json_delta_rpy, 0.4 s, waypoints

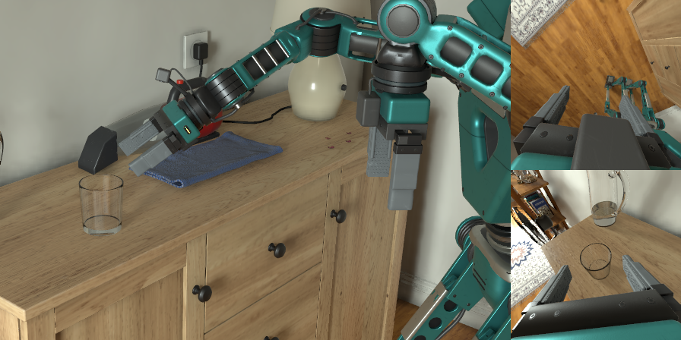R 711 -95 137, 80 16 -57, 19 -98 0, 94. L 389 413 296, 0 0 -100, 0 -100 0, 94. Camera 687 1356 696, -13 -92 -37, -99 12 4

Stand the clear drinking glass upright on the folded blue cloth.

{"right": {"position": {"x": 64.4, "y": 14.3, "z": -76.7}, "rotation": {"roll": 0.3, "pitch": -0.4, "yaw": 0.5}}, "left": {"position": {"x": 0.1, "y": -0.1, "z": 0.0}}}
